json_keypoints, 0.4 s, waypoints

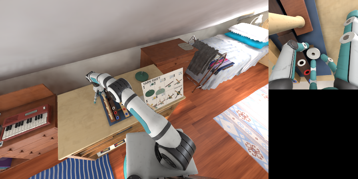R 613 449 25, 4 -10 -99, 77 64 -3, 50, tips 0 -34 147, 113 -36 129, 19 26 146, -19 27 146, -113 -36 129. Base. Camera 18 184 828, 61 -5 -79, -8 -100 0
{"arm": {"points": [608.1, 461.3, 144.6, 586.2, 426.4, 26.5, 640.2, 471.7, 24.2], "thumb": [0.0, -33.8, 146.8], "index": [113.0, -36.5, 129.1], "middle": [19.2, 26.3, 146.2], "ring": [-19.4, 27.0, 146.5], "little": [-113.0, -36.5, 129.1]}, "base": [0.0, 0.0, 0.000]}

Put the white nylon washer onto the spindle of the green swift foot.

{"arm": {"points": [609.8, 457.9, 143.3, 589.2, 420.6, 25.6, 640.0, 469.7, 22.4], "thumb": [0.0, -33.9, 146.9], "index": [112.4, -36.2, 129.5], "middle": [19.8, 26.8, 146.0], "ring": [-19.8, 26.8, 146.0], "little": [-112.4, -36.2, 129.5]}, "base": [0.3, 0.0, 0.000]}
